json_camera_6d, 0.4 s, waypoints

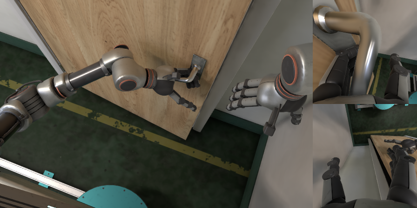R 248 10 749, 0 30 95, -93 -34 10, 126, tips 0 -75 145, 23 74 147, 0 74 147, -23 74 147. L 119 -63 1049, 88 8 46, -6 100 -5, 54, tips 0 76 145, 23 4 138, 0 4 138, -23 5 137. Camera 1913, 0 -30 -95
{"right": {"position": [0.248, 0.010, 0.749], "rotation": [-0.357, 0.891, -0.281, -0.934, -0.342, 0.103], "gripper": 0.126, "thumb": [0.000, -0.075, 0.145], "index": [0.023, 0.074, 0.147], "middle": [0.000, 0.074, 0.147], "ring": [-0.023, 0.074, 0.147]}, "left": {"position": [0.119, -0.063, 1.049], "rotation": [0.463, -0.018, -0.886, -0.063, 0.997, -0.054], "gripper": 0.054, "thumb": [0.000, 0.076, 0.145], "index": [0.023, 0.004, 0.138], "middle": [0.000, 0.004, 0.138], "ring": [-0.023, 0.005, 0.137]}}

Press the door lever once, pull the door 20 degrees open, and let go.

{"right": {"position": [0.250, 0.011, 0.750], "rotation": [-0.356, 0.891, -0.282, -0.934, -0.341, 0.102], "gripper": 0.126, "thumb": [0.000, -0.075, 0.145], "index": [0.023, 0.074, 0.147], "middle": [0.000, 0.074, 0.147], "ring": [-0.023, 0.074, 0.147]}, "left": {"position": [0.072, 0.020, 1.029], "rotation": [0.417, 0.016, -0.909, -0.170, 0.984, -0.061], "gripper": 0.054, "thumb": [0.000, 0.076, 0.145], "index": [0.023, 0.004, 0.138], "middle": [0.000, 0.004, 0.138], "ring": [-0.023, 0.003, 0.136]}}
